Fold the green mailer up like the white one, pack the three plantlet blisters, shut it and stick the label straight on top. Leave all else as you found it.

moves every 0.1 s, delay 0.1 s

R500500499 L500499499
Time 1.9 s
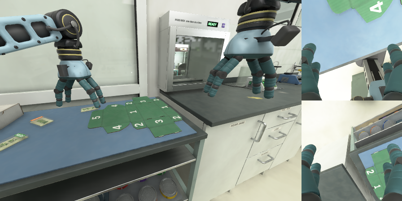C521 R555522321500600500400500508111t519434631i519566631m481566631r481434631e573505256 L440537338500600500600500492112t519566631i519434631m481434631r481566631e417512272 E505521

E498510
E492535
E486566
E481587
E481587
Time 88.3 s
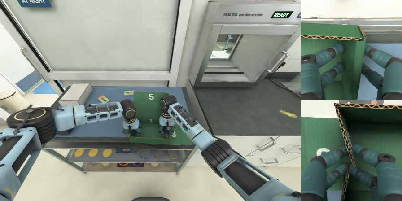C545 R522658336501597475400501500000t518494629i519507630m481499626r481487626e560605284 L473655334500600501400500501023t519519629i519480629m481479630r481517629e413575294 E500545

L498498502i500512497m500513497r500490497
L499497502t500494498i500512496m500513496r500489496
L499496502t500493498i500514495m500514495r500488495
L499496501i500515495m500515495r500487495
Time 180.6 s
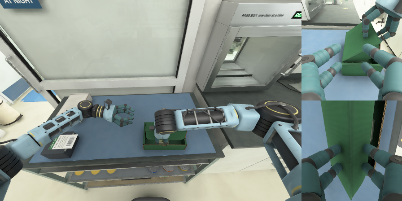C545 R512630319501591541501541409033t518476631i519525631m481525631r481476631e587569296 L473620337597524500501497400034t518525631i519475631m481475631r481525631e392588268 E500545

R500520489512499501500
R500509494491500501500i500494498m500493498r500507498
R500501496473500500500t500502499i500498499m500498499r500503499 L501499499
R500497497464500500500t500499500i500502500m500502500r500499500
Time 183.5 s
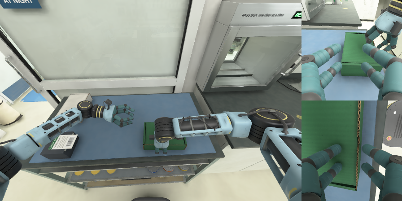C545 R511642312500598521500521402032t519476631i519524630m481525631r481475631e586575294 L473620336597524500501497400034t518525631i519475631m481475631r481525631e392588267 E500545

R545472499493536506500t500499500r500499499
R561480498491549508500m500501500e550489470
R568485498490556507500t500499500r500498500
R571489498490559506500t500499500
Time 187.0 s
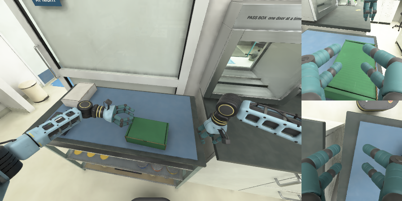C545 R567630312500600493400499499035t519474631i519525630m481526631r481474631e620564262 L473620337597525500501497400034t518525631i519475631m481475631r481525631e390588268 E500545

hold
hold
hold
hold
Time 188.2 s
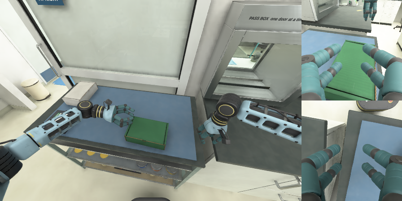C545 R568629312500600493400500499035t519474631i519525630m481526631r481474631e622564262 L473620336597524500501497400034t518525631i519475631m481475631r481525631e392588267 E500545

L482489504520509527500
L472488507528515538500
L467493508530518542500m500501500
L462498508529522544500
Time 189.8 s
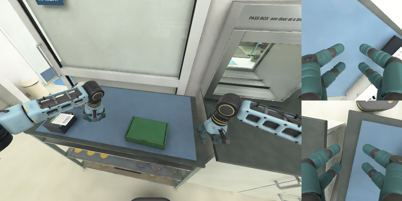C545 R568629312500600493400500499035t519474631i519525630m481526631r481474631e621564262 L417632344460591508412464468024t518520631i519480631m481481631r481520631e392567280 E500545

L447521498487522552500
L445521499486518548500
L445519501487514542500
L458514501491509529500
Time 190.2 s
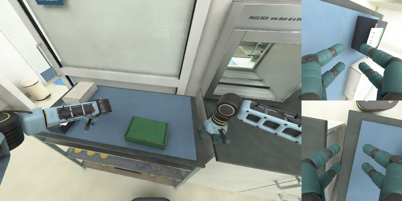C545 R568629312500600493400500499035t519474631i519525630m481526631r481474631e621564261 L398637344420558513441420495025t518521631i519480631m481480631r481520631e398570284 E500545

L476508500495505516500
L491504498
hold
hold
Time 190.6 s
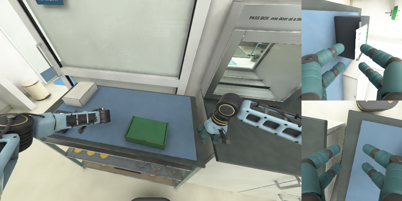C545 R568629312500600493400500499035t519474631i519525630m481526631r481474631e622564261 L388640344409538516463407506025t518521631i519480631m481480631r481520631e402573286 E500545

hold
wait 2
L499501498
hold
hold
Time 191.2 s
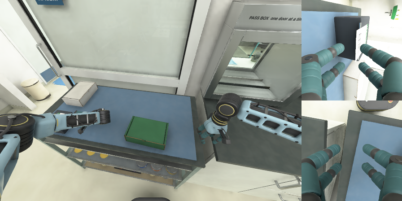C545 R568629312500600493400500499035t519474631i519525630m481526631r481474631e621564261 L388641344409538516463407506025t518521631i519480631m481480631r481520631e402574286 E500545

hold
L490501501
L481501503
L473502504
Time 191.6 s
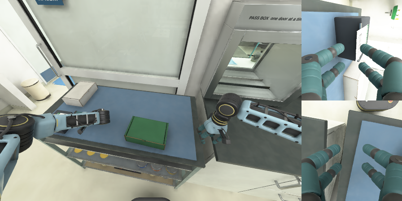C545 R568629312500600493400500499035t519474631i519525630m481526631r481474631e621564261 L386641344409538516463407506025t518521631i519480631m481480631r481520631e401574286 E500545

L471502504
L470502504500500501500
L472502504
L479501503
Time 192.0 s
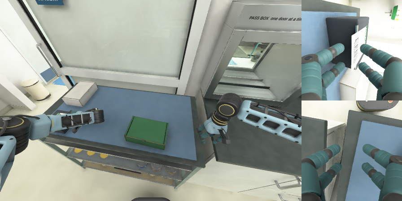C545 R568629312500600493400500499035t519474631i519525630m481526631r481474631e622564261 L377642346409537516463407507025t518521631i519480631m481480631r481520631e399574284 E500545

hold
L496500500
Lt500496500i500506499m500504500r500495500
hold
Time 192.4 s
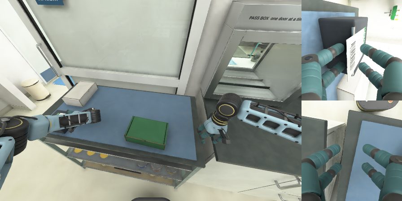C545 R568629312500600493400500499035t519474631i519525630m481526631r481474631e621564261 L373642347408537516464407507024t518521631i519480631m481480631r481520631e399574283 E500545

Li500505500m500504500
Lt500496500i500504500m500504500r500495500
Li500504500m500504500r500495500
Lt500496500i500505500m500504500
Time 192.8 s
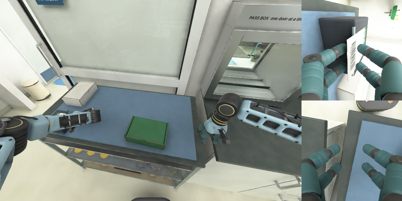C545 R568629312500600493400500499035t519474631i519525630m481526631r481474631e621564261 L373643347408537516464407507013t518516631i519486631m481485631r481514631e399574283 E500545

Lt500496500i500504500m500504500r500495500
Lt500496500i500504500m500504500r500495500
Lt500496500i500505500m500504500r500495500
Lt500496500m500504500r500498500
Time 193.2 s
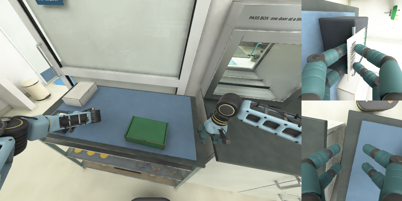C545 R568629312500600493400500499035t519474631i519525630m481526631r481474631e621564261 L373643347408537516464407507003t518511631i519491631m481490631r481509631e399574283 E500545

Lt500496500i500504500m500504500r500501499
Lt500501500i500501500m500504500r500501499
Lt500497499i500507497m500505498r500491497
Lt500492496i500514493m500511494r500484493
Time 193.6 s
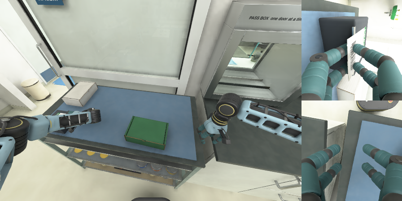C545 R568629312500600493400500499035t519474631i519525630m481526631r481474631e621564261 L373642347408537516464407507000t518509631i519493631m481494631r481510631e399574283 E500545

Lt500487494i500518490m500516491r500479490
hold
Lt500489495
Li500517490
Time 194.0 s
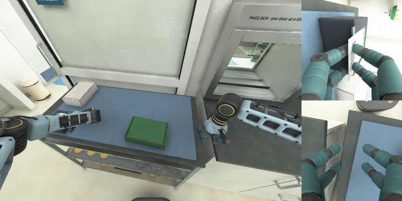C545 R568629312500600493400500499035t519474631i519525630m481526631r481474631e622564262 L373642347408537516464407506000t518507630i519495631m481495630r481507630e399574284 E500545

Lr500482491
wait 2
R497494502501485501500 L502496499
R492490506502469502500m500499500r500502500 L502491499
R480488511502456503500m500500501r500501500 L503488499
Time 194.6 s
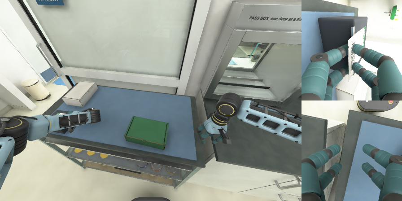C545 R568628312500600493400500492035t519474631i519525630m481526631r481474631e622564262 L373642347408537516464407506000t518507630i519495630m481495630r481507630e399574283 E500545

R469491514503452503500 L503484499e496489499
R457495516503451502500t500504499i500495499m500495499r500506498 L501474499e493484498
R449497516503450502500t500500501i500501501m500499500r500501500 L500466499
R443499516503450501500t500504499i500494499m500493498r500507498 L499459499
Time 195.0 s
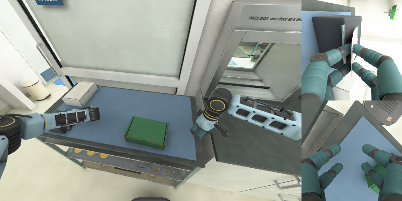C545 R558626317500600496418498443031t519476630i519524630m481524631r481477630e617565269 L373637347409537516464407507000t518507630i519495630m481495630r481506630e397571283 E500545

R441500515503451501500t500499501i500501501m500500501r500499501 L500456498501498498500
R441503514503453501500t500503499i500495499m500495499r500504499e461504540 L508456497508494490500
R445504513503458501500t500500501i500501501m500502501r500497501 L516458495516488480500
R460503509502471501500 L523462495522482473500
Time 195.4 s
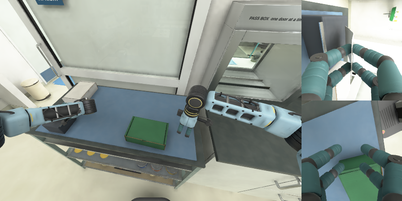C545 R539627322501600498459499409028t519477631i519521630m481521631r481479630e607568282 L375623346410542515458409502000t518507630i519495630m481495630r481506630e392564279 E500545

R478502504502484501500 L527465495524479470500
L531466496524476469500
L535467496523473469500
L540468497521471469500e500489501
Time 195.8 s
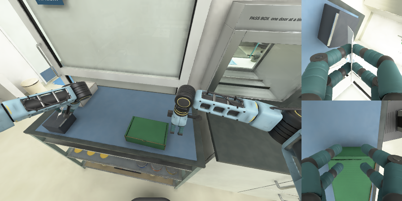C545 R531627324500600500478500403030t519477631i519523631m481523631r481477631e599568288 L383613345425565510435430468000t518507630i519495630m481495630r481506630e388559275 E500545

L543470497518469470500e503490504
L546473497516468470500e506491507
L548475496513466471500
L551477495511465471500
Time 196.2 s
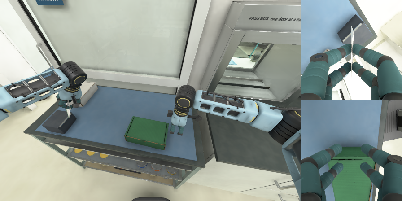C545 R531628324500600500478500403030t519477631i519523631m481523631r481477631e599568288 L397604344447585505434463435000t518507630i519495630m481495630r481506630e387556275 E500545

L554480494508463472500
L556483494506462472500
L557486494503461473500
L559490493501461473500
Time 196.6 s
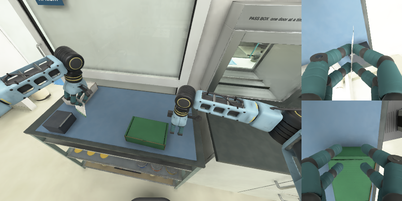C545 R531628324500600500477500403030t519477631i519523631m481523631r481477631e599568288 L414598343475597498458487410000t518507630i519495630m481495630r481506630e390556278 E500545

L559494492498461474500e508504509
L560498491495461474500
L560502490492461475500
L560505490489461475500
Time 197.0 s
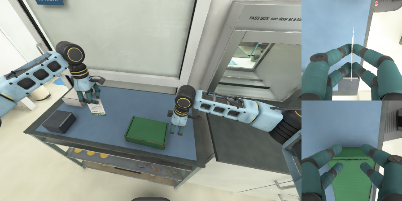C545 R531627324500600500477500403030t519477631i519523631m481523631r481477631e599568288 L433596341504600492496493400000t518507630i519495630m481495630r481506630e392557280 E500545

L559509489486461476500
L558513489483462476500
L556516489481463477500
L554519490478464477500
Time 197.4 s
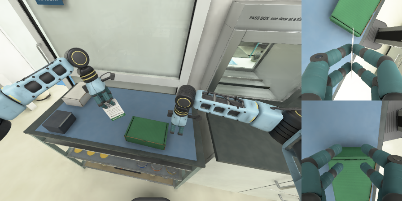C545 R531627324500600500477500403030t519477631i519523631m481523631r481477631e599568288 L452599338534593487533475409000t518507630i519495630m481495630r481506630e393561281 E500545

L552522490476465478500e503523498
L550524490473467478500e504524498
L547526491471469478500
L543528492469470479500
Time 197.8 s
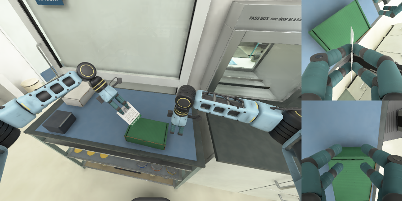C545 R531627324500600500477500403030t519477631i519523631m481523631r481477631e599568288 L469605335560578482553444436000t518507630i519495630m481495630r481506630e394568281 E500545

L540530494468472480500
L539535497469476482500
L538537499473481484500
L528530500481488489500
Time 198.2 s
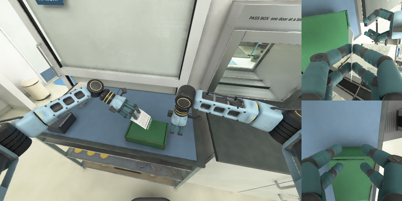C545 R531627324500600500477500403030t519477631i519523631m481523631r481477631e599568288 L482614334580556480551418475000t518507630i519495630m481495630r481506630e397578280 E500545

L517519500490493494500
L507508499
hold
hold
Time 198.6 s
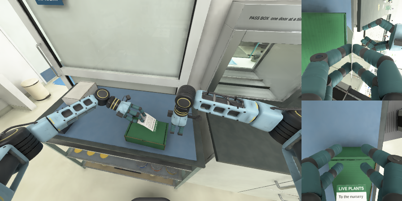C545 R531627324500600500477500403030t519477631i519523631m481523631r481477631e599568288 L488620334586547480546412489000t518507630i519495630m481495630r481506630e401584280 E500545

hold
L502506498
L503513497
L505518496
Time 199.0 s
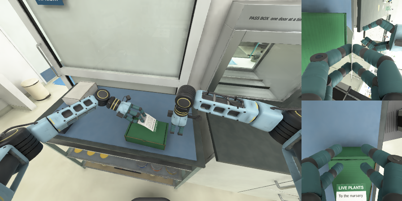C545 R531627324500600500477500403030t519477631i519523631m481523631r481477631e599568288 L488621334586547480546412489000t518507630i519495630m481495630r481506630e401584280 E500545

R497500499 L504520496
R482503503 L502520497
R465508507 L498520498
R451511511 L495520499
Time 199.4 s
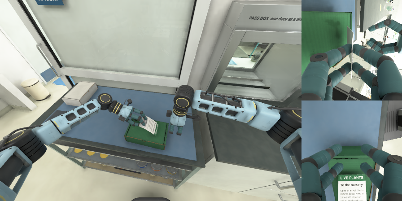C545 R529628325500600500477500403030t519477631i519523631m481523631r481477631e598569289 L489627333586547480546412489000t518507630i519495630m481495630r481506630e402587280 E500545

R446514512500500500500 L492520500
R451520510 L491520501
R461527507 L492519500
R476527504 L495514500
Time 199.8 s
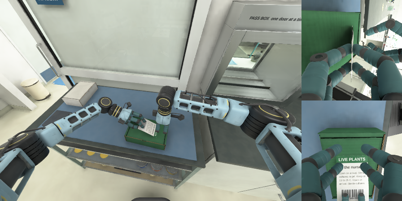C545 R513633328500600499478500403030t519477631i519523631m481523631r481477631e584572295 L487634333586547480546412489000t518507630i519495630m481495630r481506630e404589279 E500545

R488523501
R496519500
R499516499
R500511499
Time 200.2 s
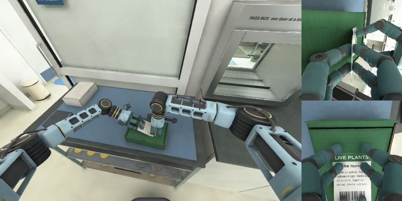C545 R508641329500600500477500403030t519477631i519523631m481523631r481477631e577576297 L486637334586547480546412489000t518507630i519495630m481495630r481506630e405591279 E500545

hold
Rt500499500
L500500499
Rr500499501
